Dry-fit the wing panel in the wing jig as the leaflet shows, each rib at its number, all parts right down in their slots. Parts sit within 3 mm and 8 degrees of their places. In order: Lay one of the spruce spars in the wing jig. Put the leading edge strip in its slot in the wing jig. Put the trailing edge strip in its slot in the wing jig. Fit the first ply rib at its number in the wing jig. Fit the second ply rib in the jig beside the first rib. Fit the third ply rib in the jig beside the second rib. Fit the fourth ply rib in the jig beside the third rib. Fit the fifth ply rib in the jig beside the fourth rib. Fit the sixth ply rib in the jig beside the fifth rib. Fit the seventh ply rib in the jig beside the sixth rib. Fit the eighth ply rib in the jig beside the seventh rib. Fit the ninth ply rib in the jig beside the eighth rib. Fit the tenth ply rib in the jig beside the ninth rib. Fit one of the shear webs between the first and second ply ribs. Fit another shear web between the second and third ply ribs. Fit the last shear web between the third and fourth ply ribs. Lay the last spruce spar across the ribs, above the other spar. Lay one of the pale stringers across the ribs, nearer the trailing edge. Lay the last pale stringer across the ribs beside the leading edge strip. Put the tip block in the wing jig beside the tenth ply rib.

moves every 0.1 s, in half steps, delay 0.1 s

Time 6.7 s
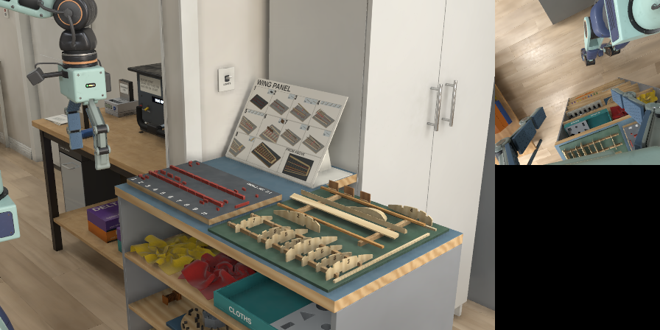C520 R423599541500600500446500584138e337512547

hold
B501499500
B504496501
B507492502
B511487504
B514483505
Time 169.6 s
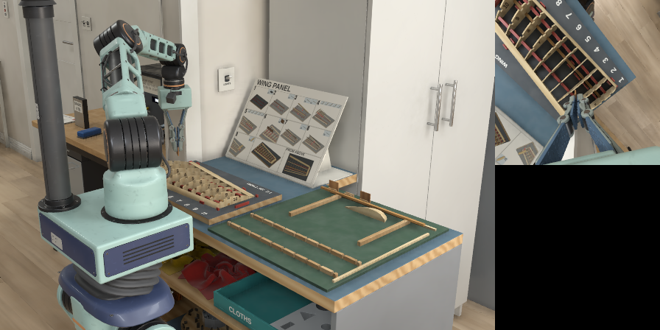C520 R440647719500600501403500476002e420560635

R437532518499506502500
R467532509
R491526505
hold
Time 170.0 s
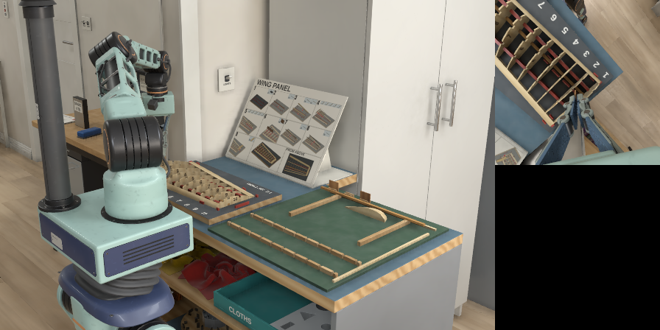C520 R431654722500600500402500478002e418566637

R503504499
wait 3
R500500500
hold
hold
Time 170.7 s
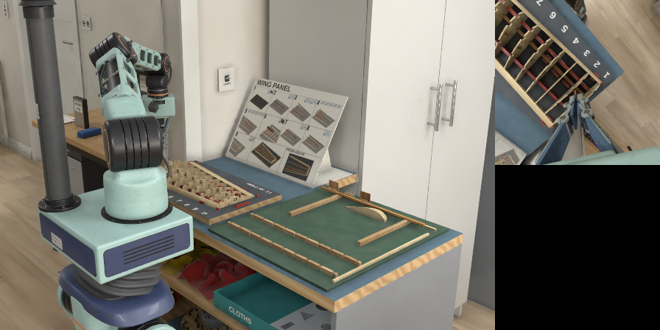C520 R431654722499600500402499478002e418566637

R500510500
R500516500500496500500
R500516500502484501500
R500510500503474499500
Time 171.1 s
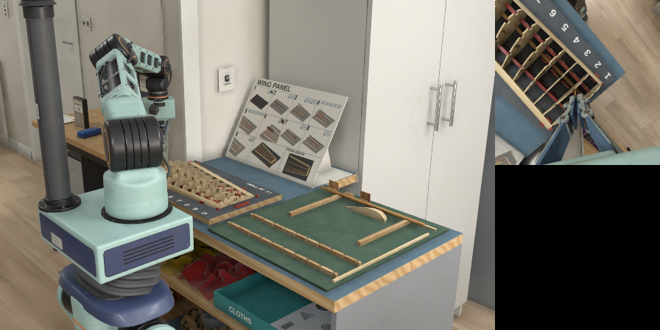C520 R431657722499600501405499470002e418566637

R500508500501468498500
R499510502500464500500
R502512501500464500500
R500510500500466500500
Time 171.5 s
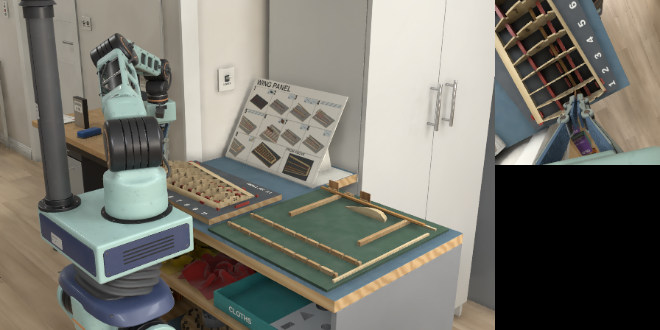C520 R431659722500600501414500449002e419566638

R498508499500470500500
R500508500500476500500
R500512500500486500500
R500518500
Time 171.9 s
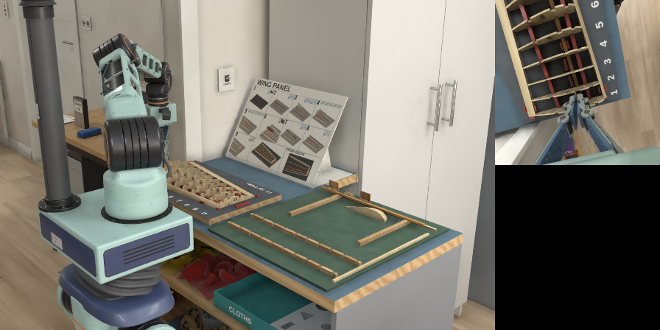C520 R431662722500600501425500434002e420567638

R500516500e492514503
R500512500e495510502
R500506500e499504502
hold
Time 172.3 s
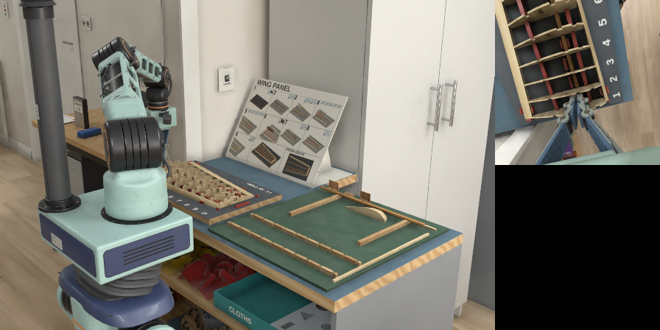C520 R431664722500600501425500434002e419568638

hold
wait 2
R500502500500500500514
R500502500500500500506
R500500500
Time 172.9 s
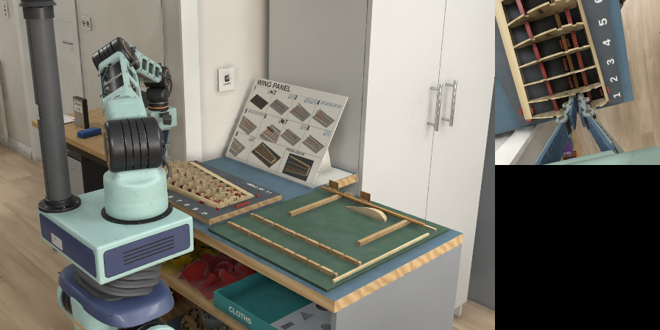C520 R431664722500600501425500434018e419568638

hold
hold
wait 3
R500490500
R500474500
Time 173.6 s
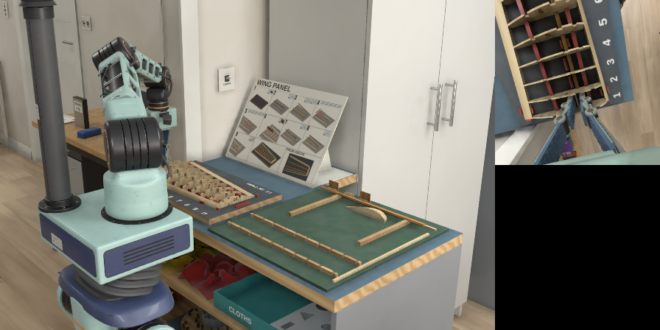C520 R431663722500600501425500434012e419568638

R503450499
R511434496
R544442485
R580462473500500500509
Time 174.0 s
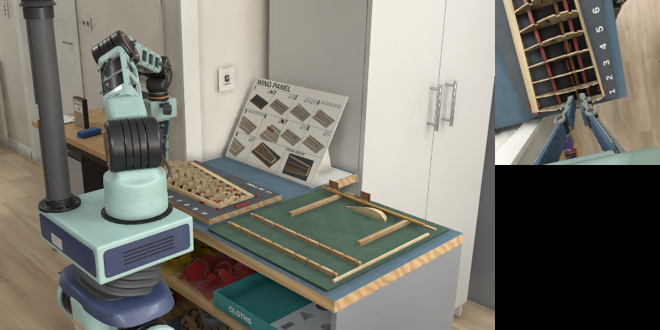C520 R435651720500600501425501434012e421560636

R601482467e527462488
R600492464
R602498463499500497500
R602500463
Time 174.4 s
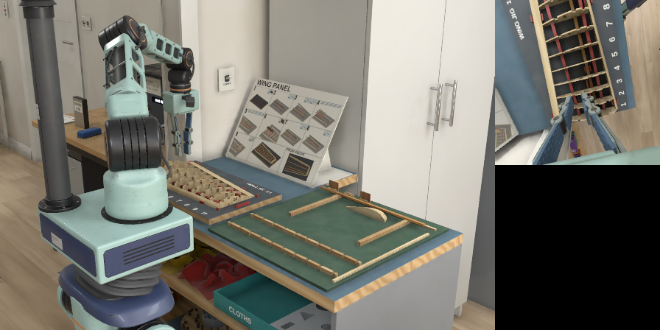C520 R455649714500600501425501434021e429553633

R602500465501500498500
R602500465
R600500464e540492498
R600500464501500498500
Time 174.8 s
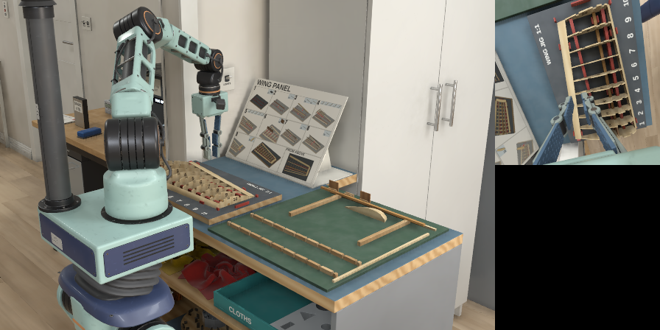C520 R480649705500600502425502434021e439549632

R602500465
R602498463
R602500463499500497500
R602500465e547508497
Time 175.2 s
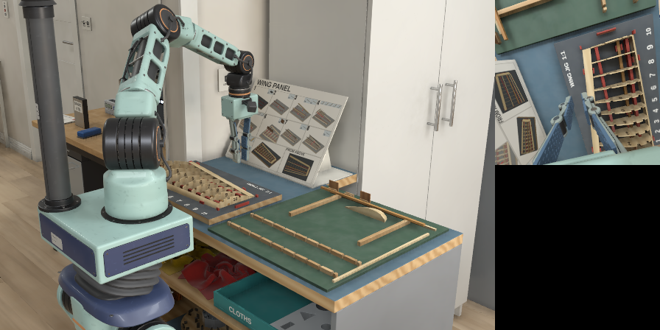C520 R500649698501600503425502434021e450548631

R602500465502500496500e549510498
R600500464e553510495
R602500465e560512494
R603500466501500498500e562516493
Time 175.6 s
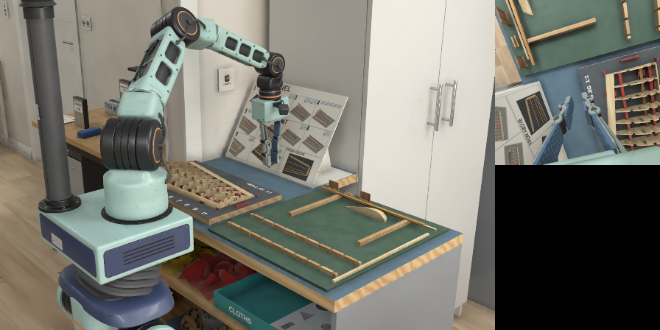C520 R526649689503600503425504434021e463551631

R602502465e561520490
R600500464501500498500e564526489
R602500465
R602500465501500498500
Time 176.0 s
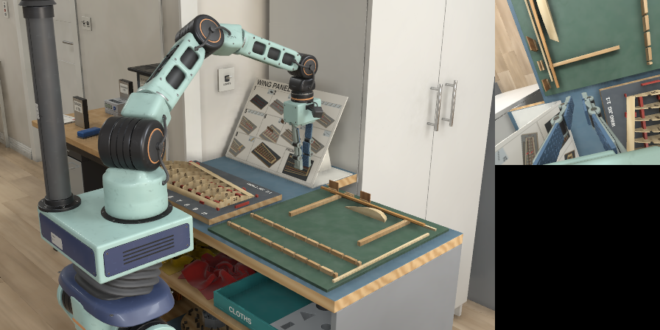C520 R548649681503600503425505434021e478557628

R602502465
R604502464503500497500
R601506467
R599512466
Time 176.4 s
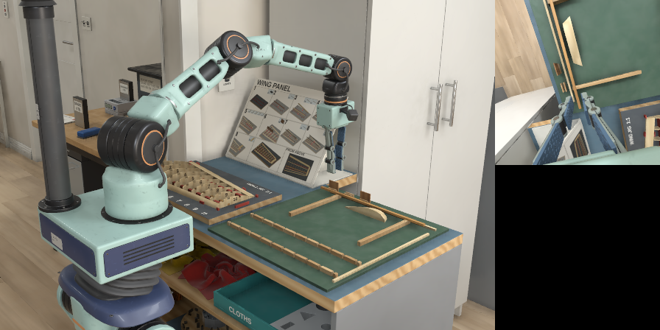C520 R568649674504600504425506434021e496568622

R578530474
R554544483
R527540493
R510530498
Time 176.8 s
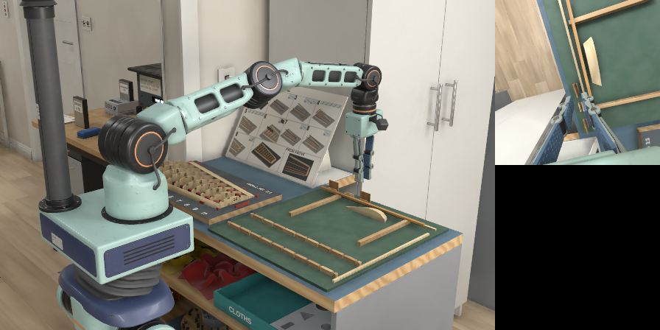C520 R583656669504600504425506434021e509584615

R501512503
R499504502
hold
hold
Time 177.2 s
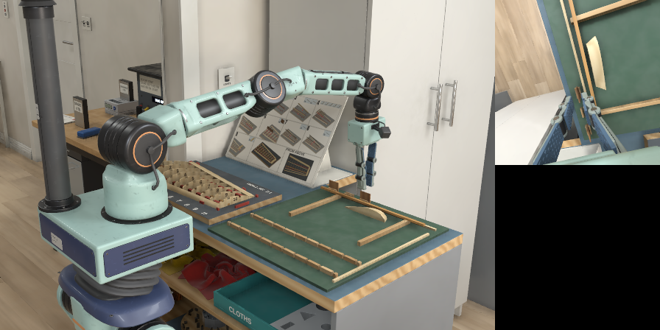C520 R584659669505600505425507434021e509585615

hold
R500510500
R501522498
R501532498
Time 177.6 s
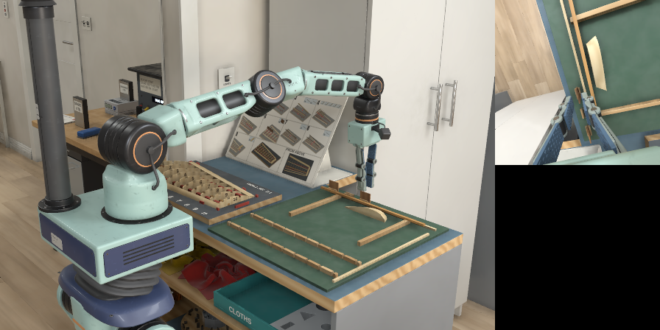C520 R584662669505600505425507434021e508585616

R500534500
R500526500
R502516501
hold
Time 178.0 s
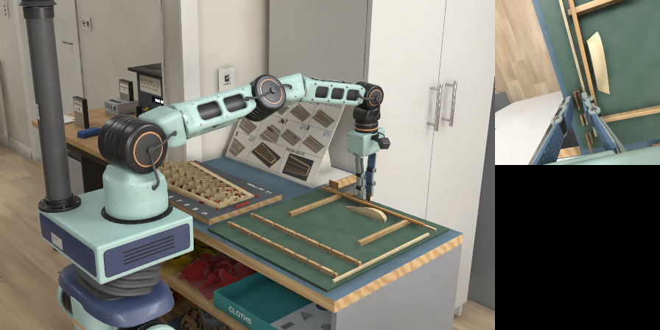C520 R584667669505600505425507434021e509588616

hold
R500500500500502500479
hold
hold
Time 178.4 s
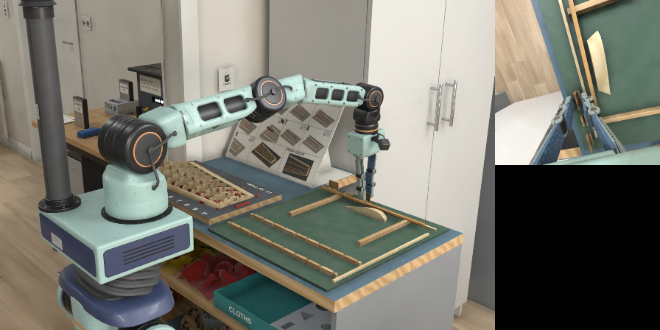C520 R584667669505600505425507435011e509588616

hold
hold
hold
R500496500
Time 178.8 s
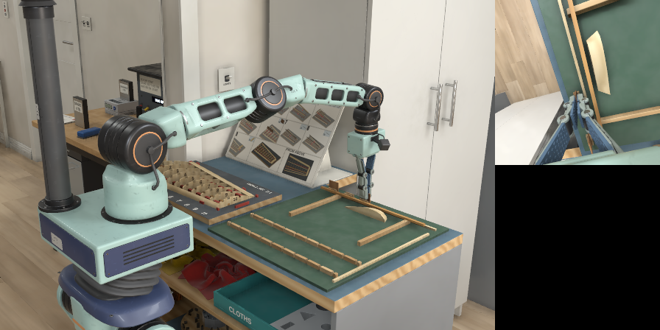C520 R584667669505600505425507435002e509588616

R500482500
R500466500
R500446500
R500436500
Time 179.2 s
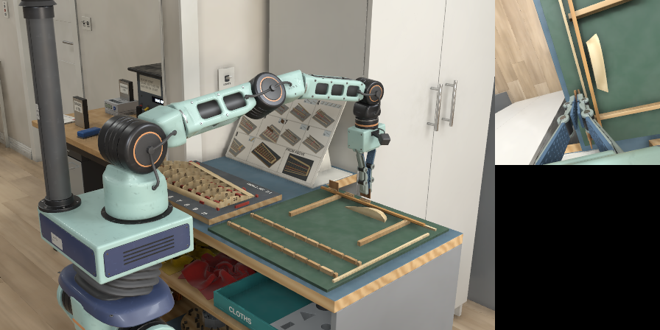C520 R584660669505600505425507435002e508584616

R500448500
R500466500
R498488499
hold
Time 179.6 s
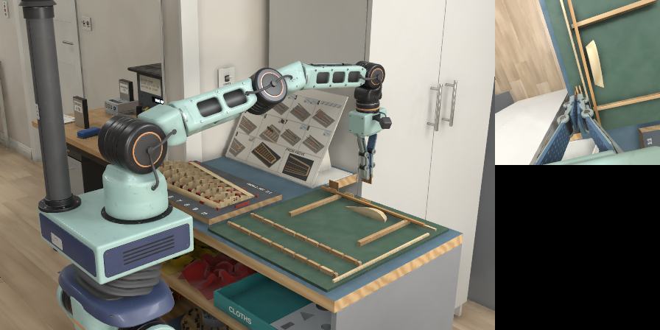C520 R584651669505600505424507435002e509582614

hold
R500500500
hold
hold
R489488504
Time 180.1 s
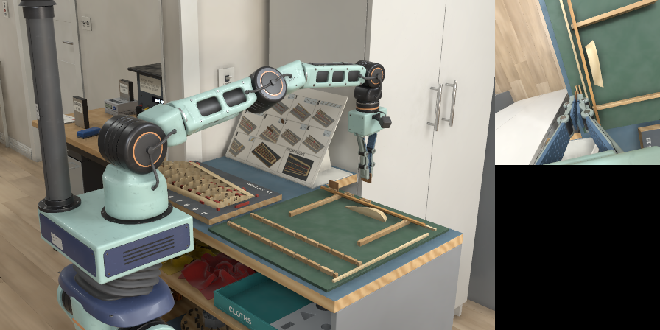C520 R584651669505600505425507435002e509582614

R476476509500502500500
R445472519498504499500e433426538
R416480526498506499500e410414549
R401486530498508499500e405422545
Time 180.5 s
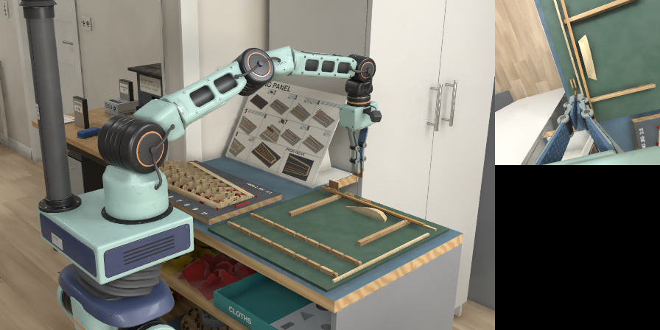C520 R572647673505600505423507437002e496567622

R397494528497508501500
R396500530498510504500
R396500532498510504500
R397498533499510502500
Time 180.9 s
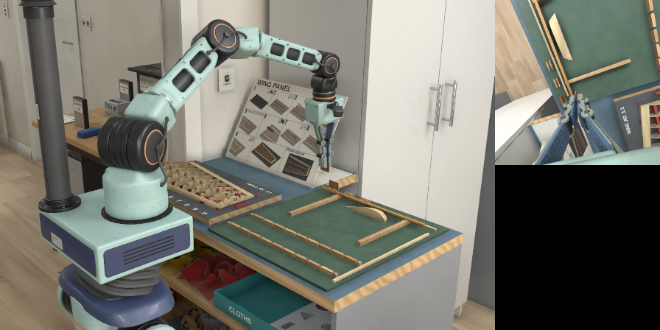C520 R549646680505600504418506443002e477554627

R397500533499510502500e427474515
R396500532498510504500e428480514
R397500533498512504500
R400500532497512503500
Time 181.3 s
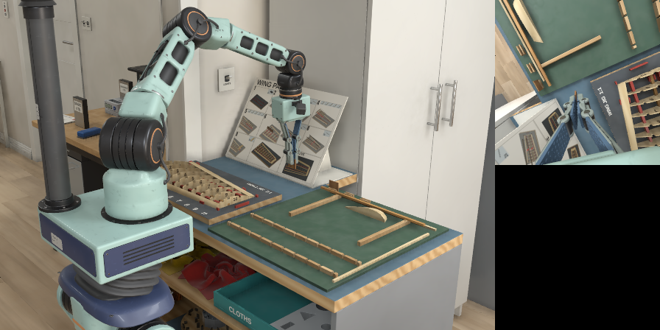C520 R526646687504600503414505450002e461549630

R399500533499510502500
R397500533499510502500
R397500533498512504500e438498505
R397500533498512504500
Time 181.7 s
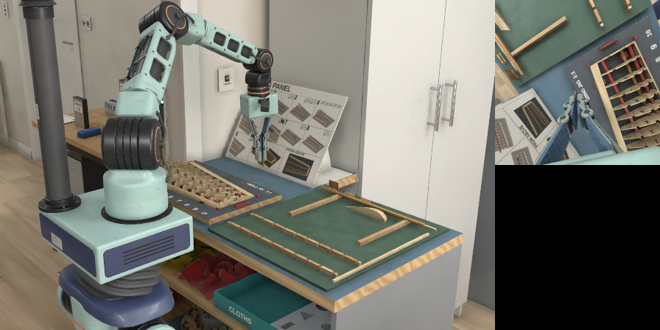C520 R503646694502600502410503457002e447546631

R397500533499512502500
R397498533499510502500
R397500533499510502500
R397502533499510502500e446510502
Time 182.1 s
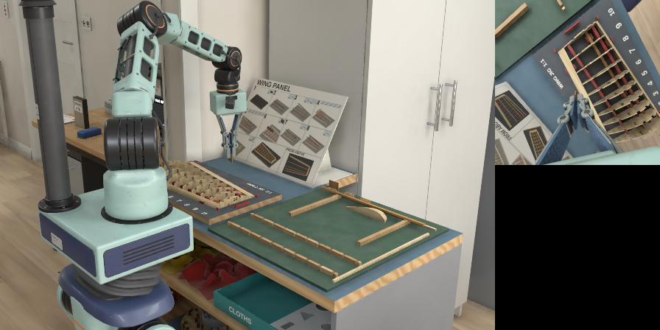C520 R478646702501600501406502466002e435546630

R397500533499510502500e446514502
R399500533499510502500e453516501
R397502533499510502500e457518503
R397504533499508502500e459520503
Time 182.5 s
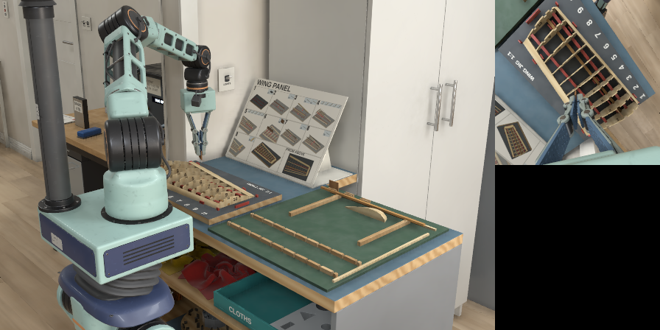C520 R458646708501600500404501473002e424550631

R402510532501508503500e463524505
R418522527501506503500
R435532521499504502500
R464532512
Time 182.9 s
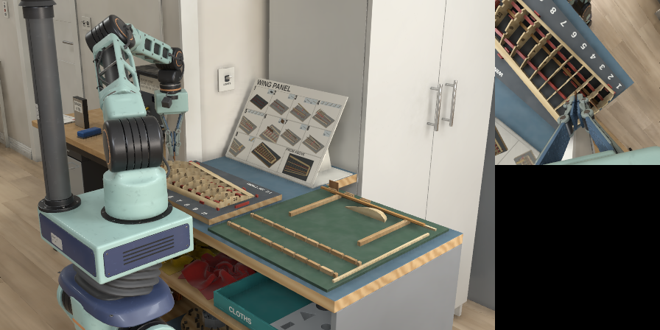C520 R439650714500600500403500477002e417556633

R488528503502502501500
R500514500
hold
hold
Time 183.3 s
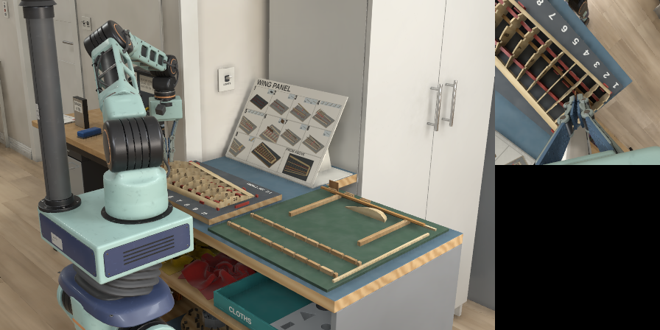C520 R438654714500600500402500478002e417558633

hold
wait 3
R501510498
R501518498500498500500
R502516501500490500500
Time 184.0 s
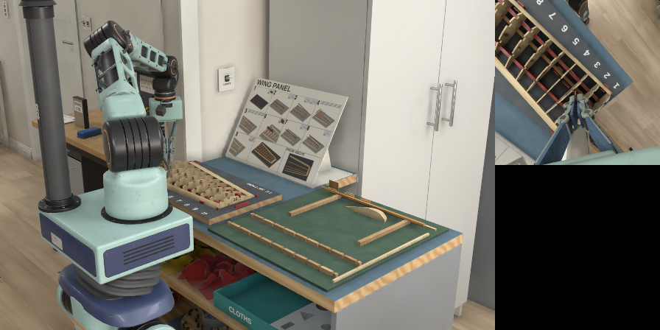C520 R438657714500600500403500477002e417558633

R502508501500482500500
R500506500500474500500
R500508500500470500500
R500508500500468500500
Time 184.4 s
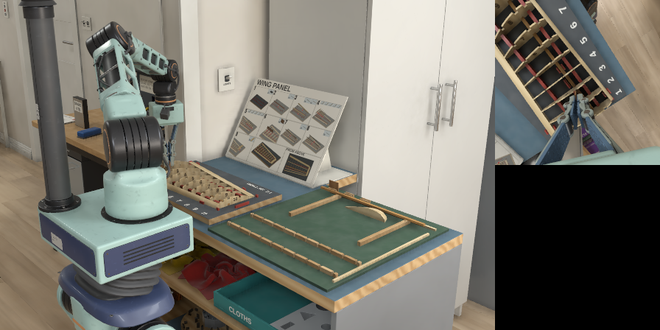C520 R438658714500600500408500460002e418559634

R500508500500468500500
R500508500500470500500e499504502
R500508500500472500500
R498508499500476500500
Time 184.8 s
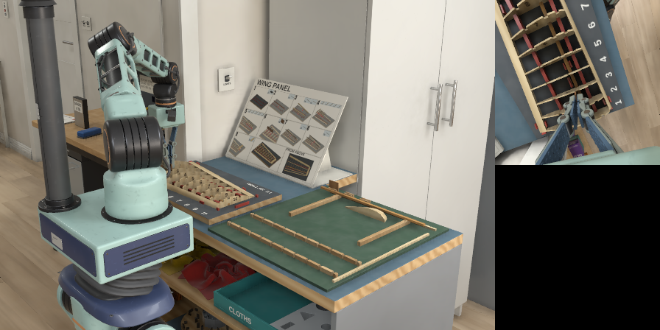C520 R438660714500600500422500438002e419559634

R500508500500484500500
R500512500
R502516501500498500500
R502514501
